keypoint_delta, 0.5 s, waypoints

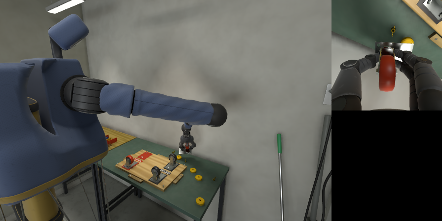R 186 703 1334, 11 90 43, -99 5 15, 30, tips 0 -26 175, 15 26 177, -15 26 177. Base. Camera 826, 0 26 97, 100 1 0

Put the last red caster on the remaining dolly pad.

R302506524481475546519494506t500528488i500477492m500479492 B500500500
